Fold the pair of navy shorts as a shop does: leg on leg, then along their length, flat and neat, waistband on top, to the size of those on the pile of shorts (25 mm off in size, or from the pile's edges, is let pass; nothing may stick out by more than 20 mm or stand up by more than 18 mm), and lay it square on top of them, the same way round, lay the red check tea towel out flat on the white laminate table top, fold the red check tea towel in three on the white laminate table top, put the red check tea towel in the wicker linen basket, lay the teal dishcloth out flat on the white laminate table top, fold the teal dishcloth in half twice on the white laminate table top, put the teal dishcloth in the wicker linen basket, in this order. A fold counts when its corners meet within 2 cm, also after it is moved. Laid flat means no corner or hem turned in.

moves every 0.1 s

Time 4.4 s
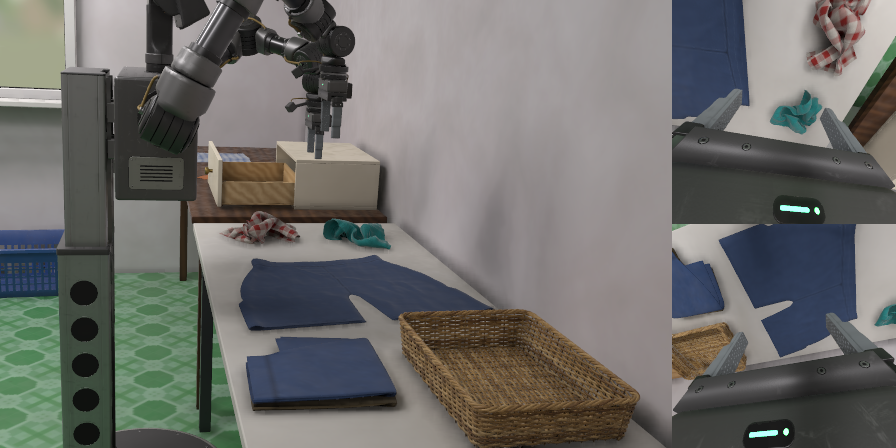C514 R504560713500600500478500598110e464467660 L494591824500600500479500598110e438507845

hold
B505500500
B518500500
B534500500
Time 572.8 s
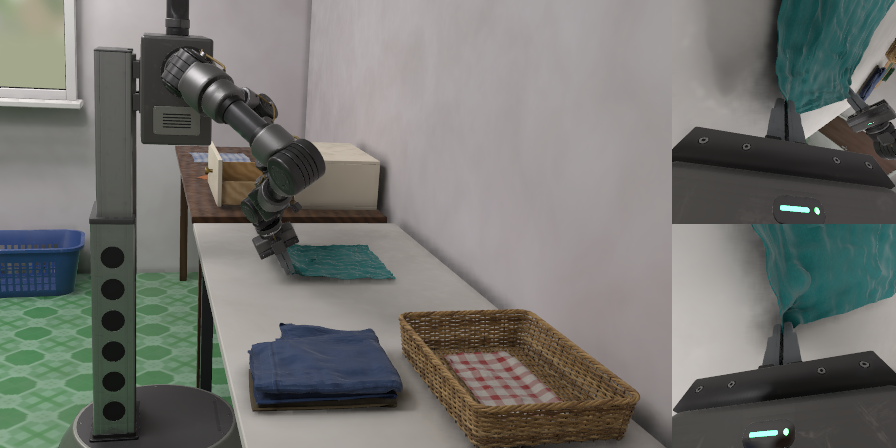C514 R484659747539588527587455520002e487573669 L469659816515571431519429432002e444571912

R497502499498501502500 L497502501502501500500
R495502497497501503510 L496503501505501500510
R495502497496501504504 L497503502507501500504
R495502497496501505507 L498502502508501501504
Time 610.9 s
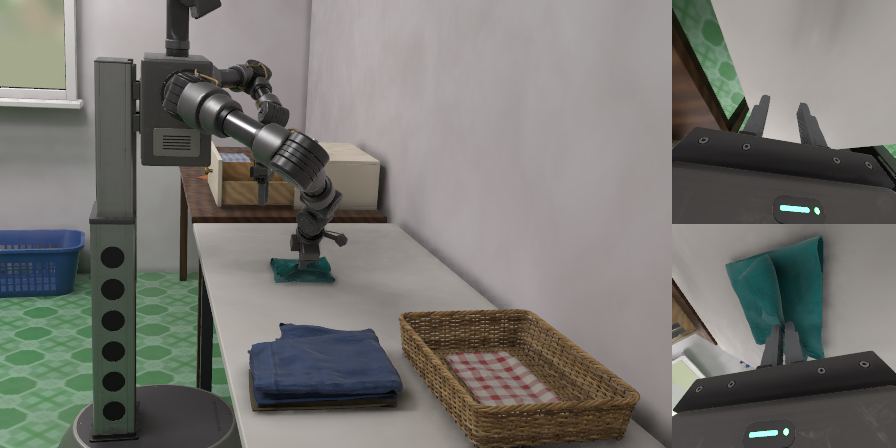C514 R491657753487578561517562424005e489568660 L453643876500600499486499401039e437544927

R501507493504500501500
hold
hold
R500500501
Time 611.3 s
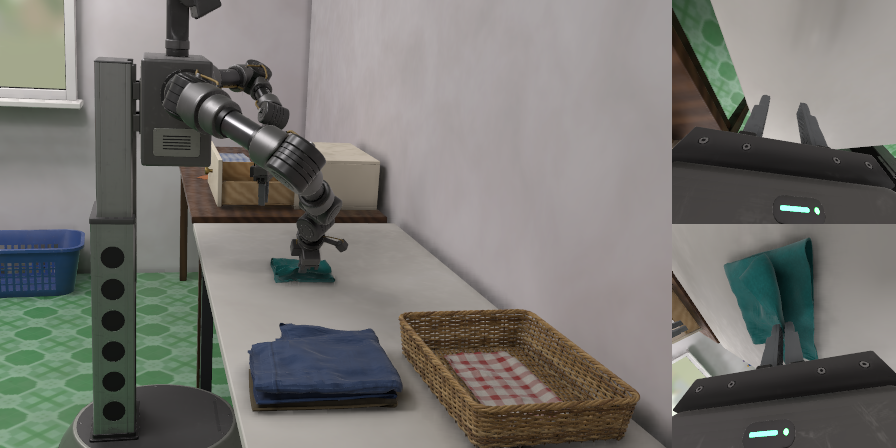C514 R491658752486576563517564425005e487570658 L453643876500600499486499401039e437544927

hold
R500500500
hold
R500500498
R500502496499500500500
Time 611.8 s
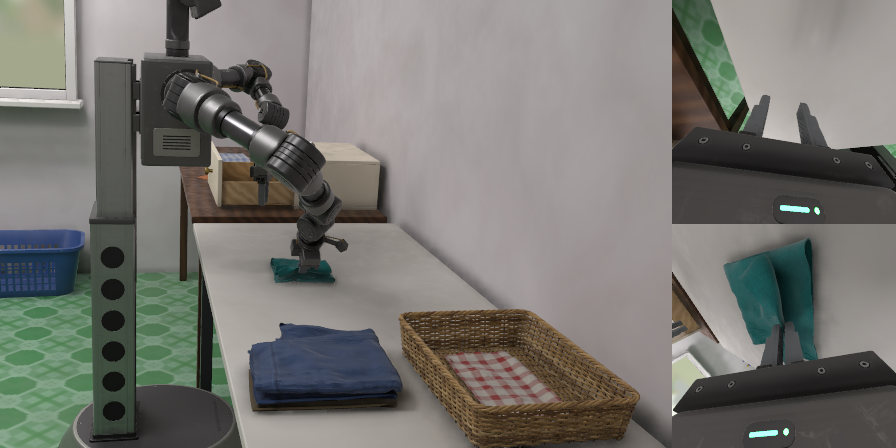C514 R491658752486577563517564425005e487570658 L453643876500600499486499401039e437544927

R500502495498500500500
R500502495498500499500
R500501496497500499508
R500501497496500499500
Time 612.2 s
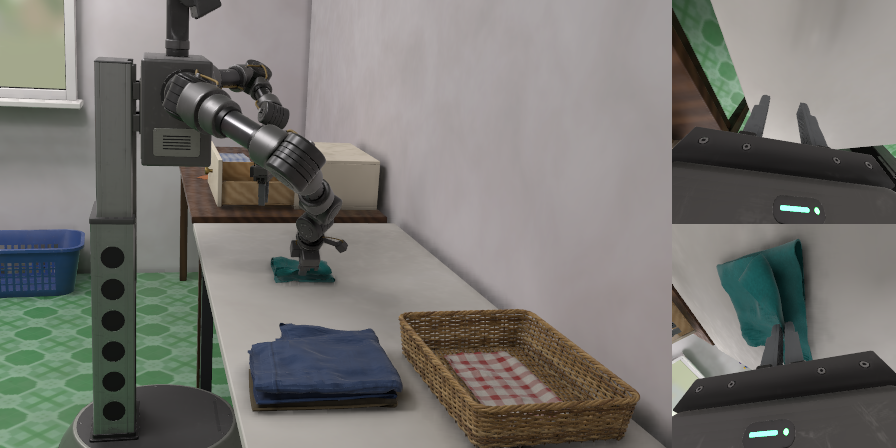C514 R491659750487579560517561423006e487569658 L453643876500600499486499401039e437544927

R500500498493500498510
R500499500490500498508
R500499500488500498508
R500499500488500497500
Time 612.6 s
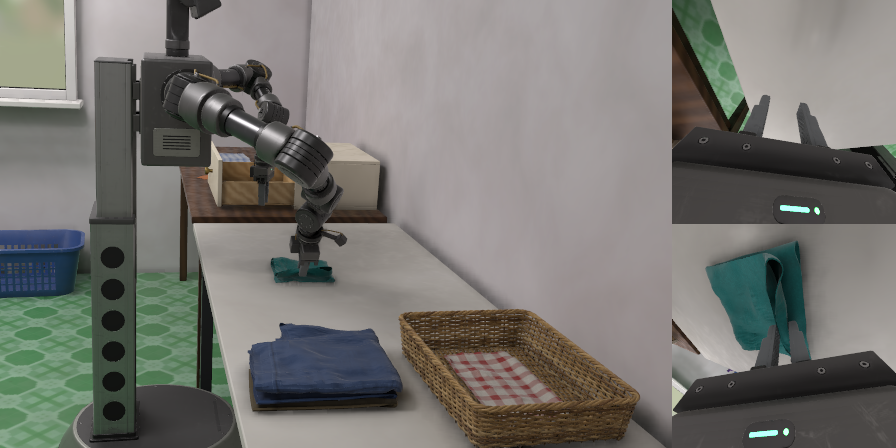C514 R491659749489587547519549415014e491567662 L453643876500600499486499401039e437544927

R500499500487500497518e518491521
R500499499487500497500
R501499499487500497514
R500499499488500497500
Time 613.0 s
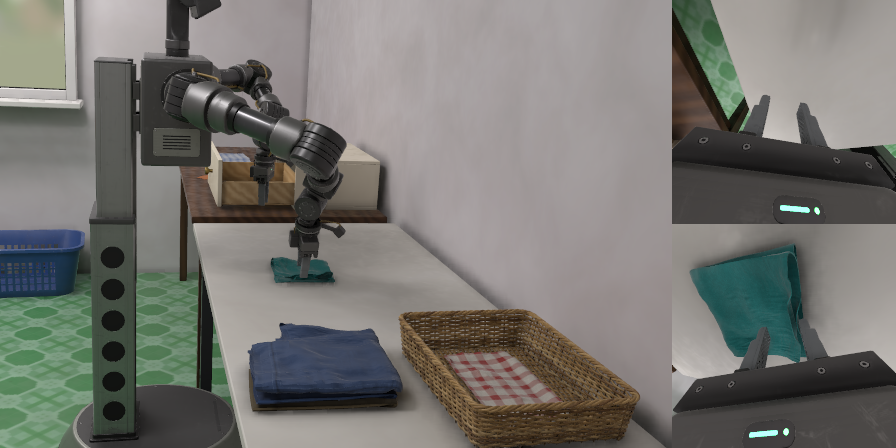C514 R491659749493594533520533408042e499564672 L453643876500600499486500401039e437544927

R500500499489500497508
R501500499489500497500
R500499500491500498500
hold
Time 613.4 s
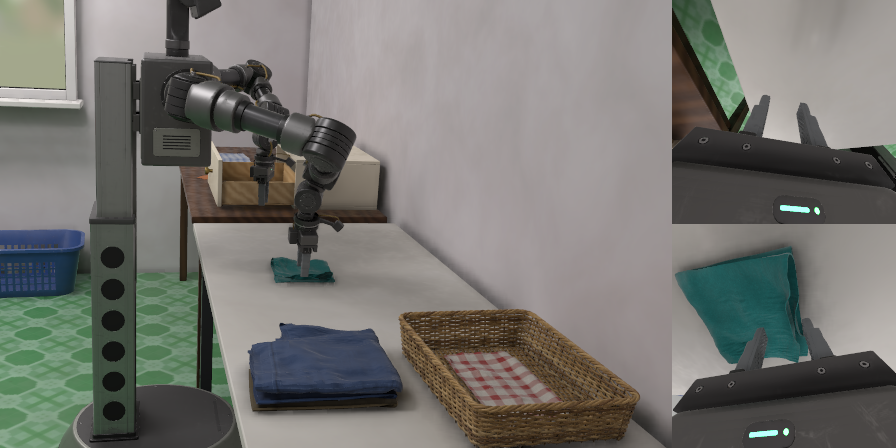C514 R492658749497598517521518404050e504562682 L453643876500600499486499401039e437544927

R500500500
hold
hold
R496504501494500499497
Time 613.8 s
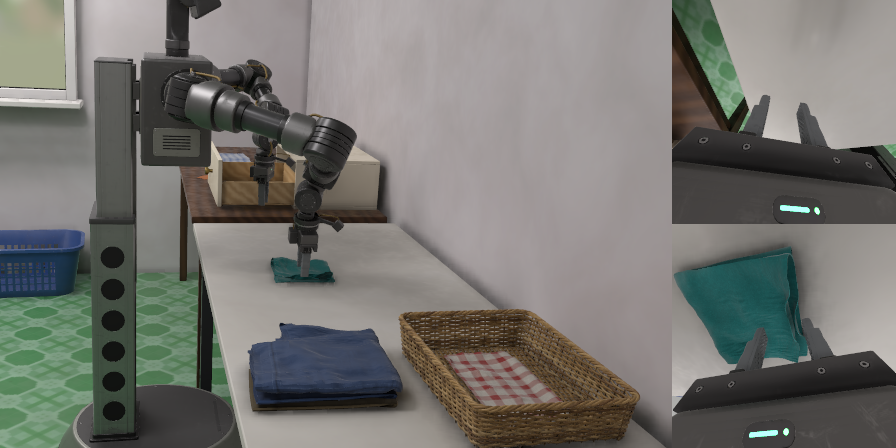C514 R491659749497599516521516404050e505562683 L453643876500600499486500401039e437544927

R494507502488500498495
R495508501488499497500
R498507497491500497497e507501526
R499505492495500499500e503499511
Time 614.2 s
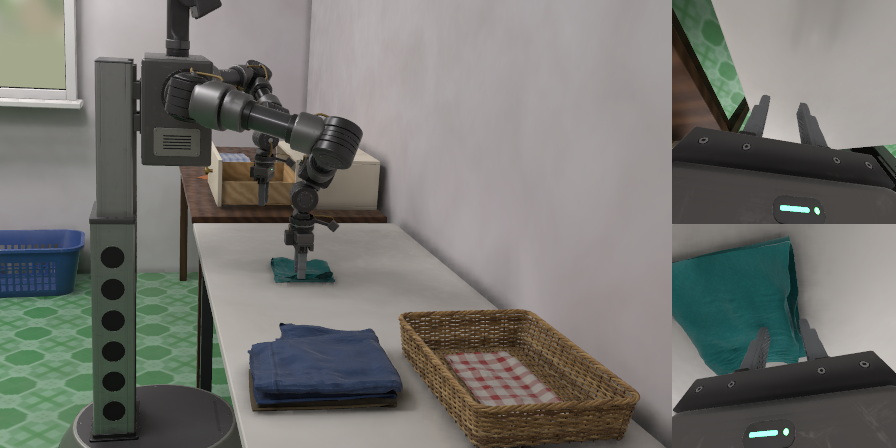C514 R490662748500600501522501402042e509563697 L453643877500600499486499401039e437544927

R500503488498500500500
R502501484
R503501482
R504501483
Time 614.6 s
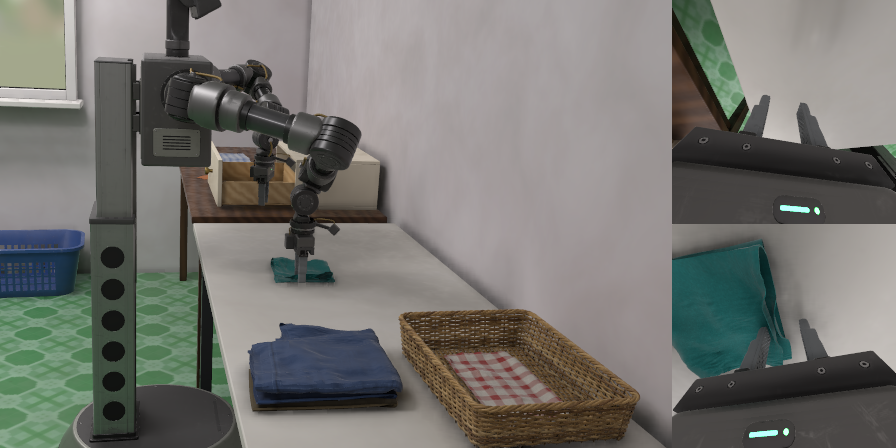C514 R490663743500600500522500402042e508562693 L453643876500600499486499401039e437544927

R503501485500500500497
R502502489
R501503494
R501502498
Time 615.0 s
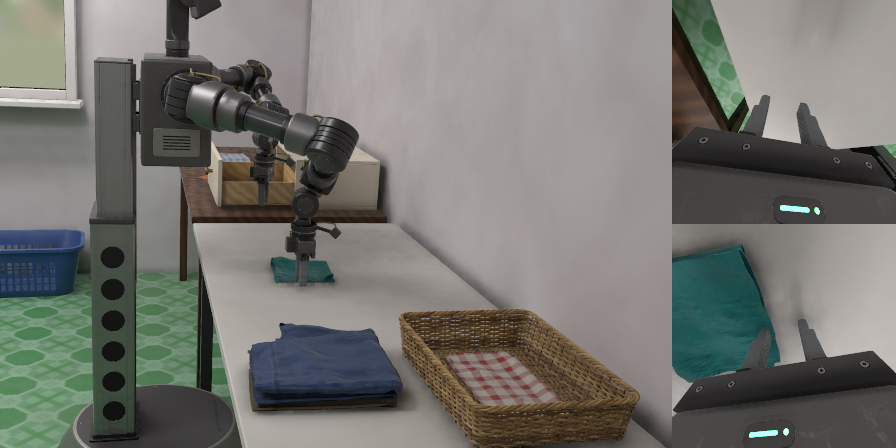C514 R491664738500600500522500402039e506562687 L453643876500600499486499401039e437544927

hold
R500498499
R500494498
R501487498
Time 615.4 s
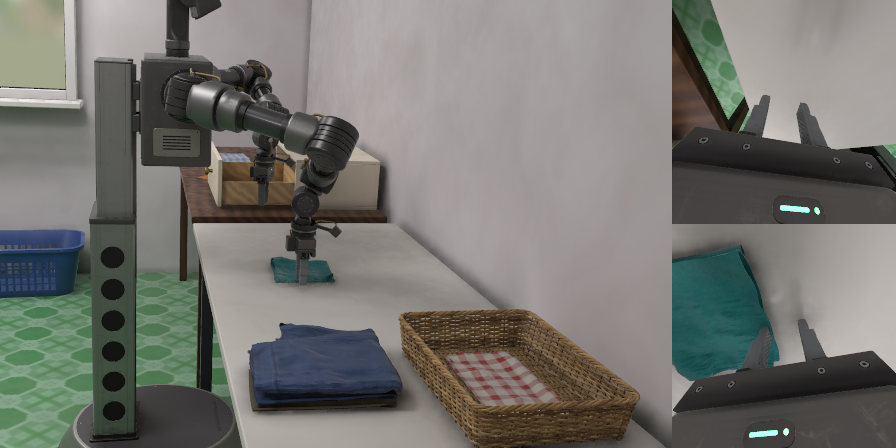C514 R491663737500600500522500402039e506562687 L453643876500600499486499401039e437544927

R500481498
R497479499
R495479501
R493478502e504481506
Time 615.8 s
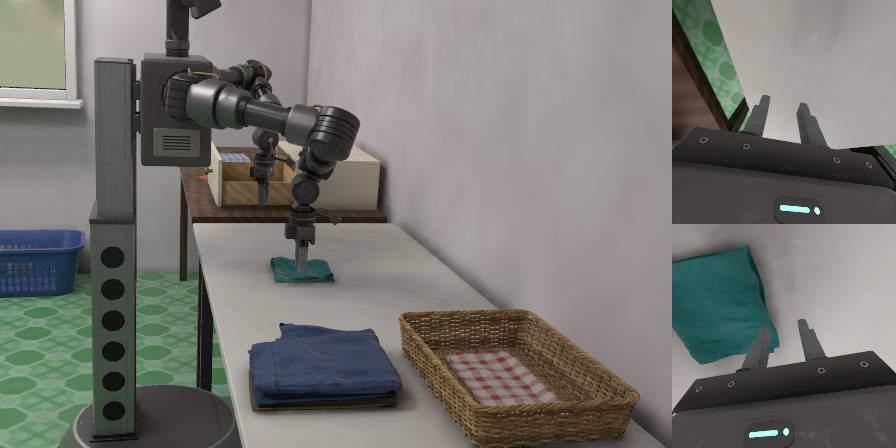C514 R490653737500600500522500402039e507556686 L453643876500600499486499401039e437544927

R492477503e504481507
R494485502
R498495501
hold
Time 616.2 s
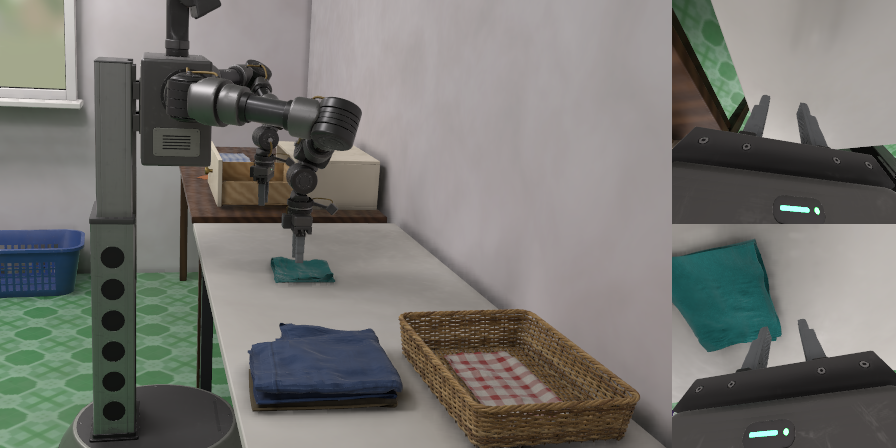C514 R488648738500600500522500402039e508551687 L453643876500600499486499401039e437544927

hold
R489504508500500500495
R479508516
R477510517
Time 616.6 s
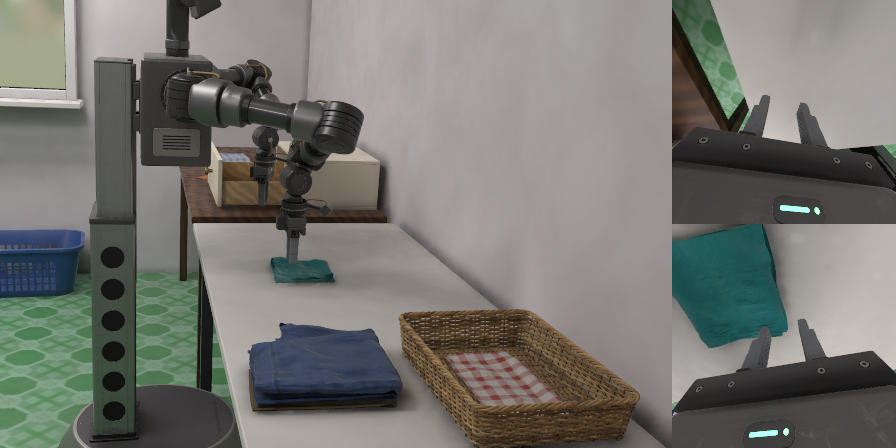C514 R483650742500600500522500402034e509553693 L453643876500600499486500401039e437544927

R480511514
R484512510500500500495
R489513506
R493514502500500500495
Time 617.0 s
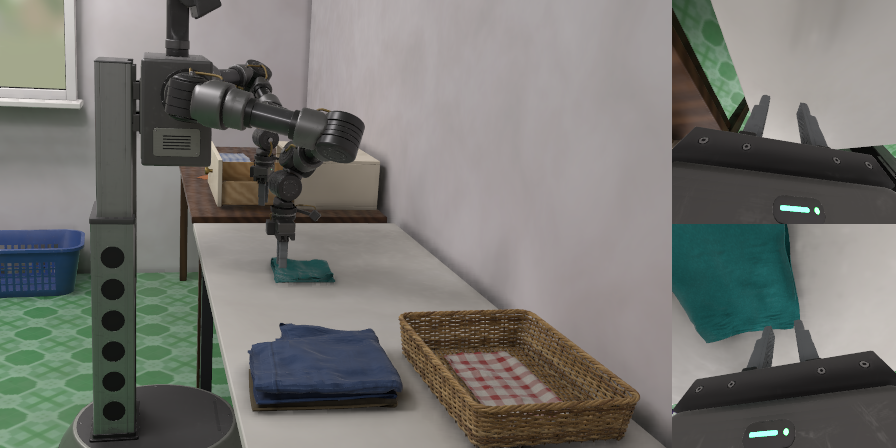C514 R477655746500600500522500402024e511560702 L453643876500600499486499401039e437544927

R496515500
R498515498500500500495
R499514496
R499510495500500500495
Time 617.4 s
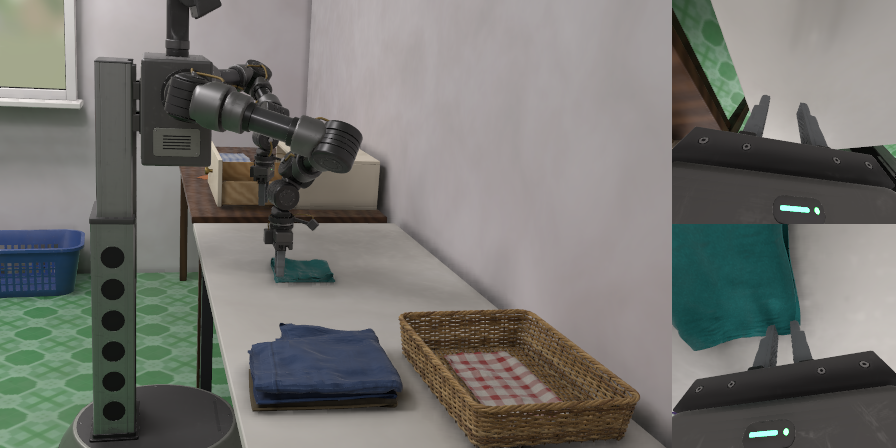C514 R476661745500600500522500402014e509566701 L453643876500600499486499401039e437544927

R500508494
R500507496500500500496
R499506498
R500503500
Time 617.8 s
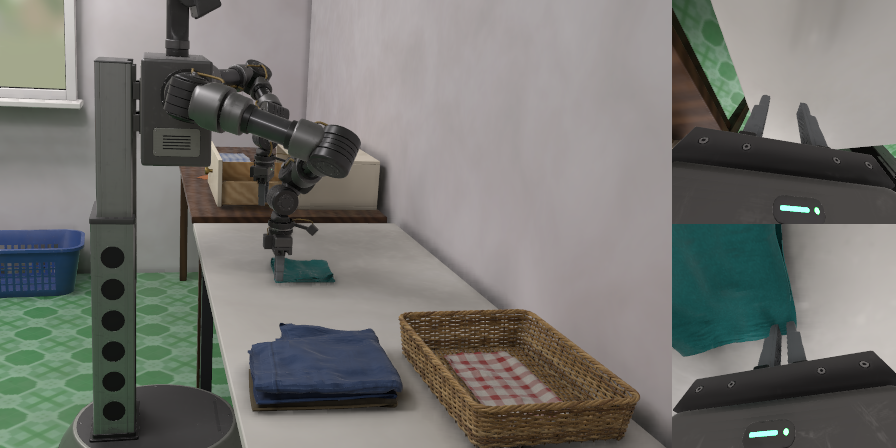C514 R476664744500600500522500402010e508568699 L453643876500600499486499401039e437544927

R500502500
R500500500
R500497500
R500489501e504489503
R500480502e506481506
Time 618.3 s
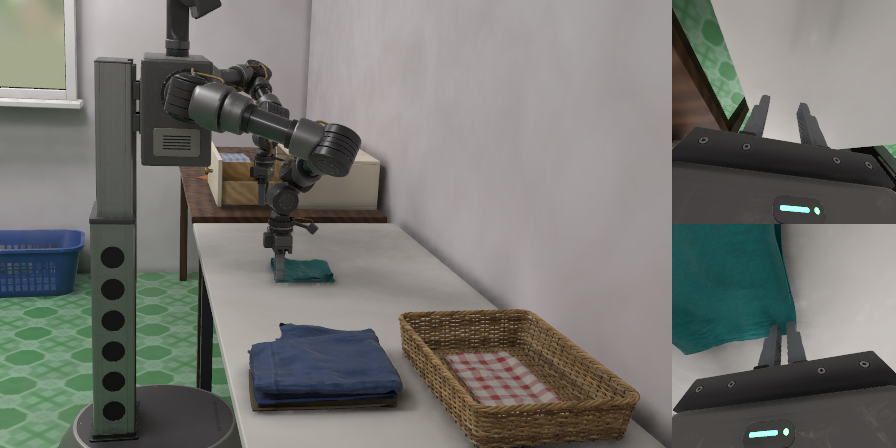C514 R476662744500600500522500402010e509566699 L453643876500600499486499401039e437544927

R500479507
R499483513
R498486522500500500500
R496488529
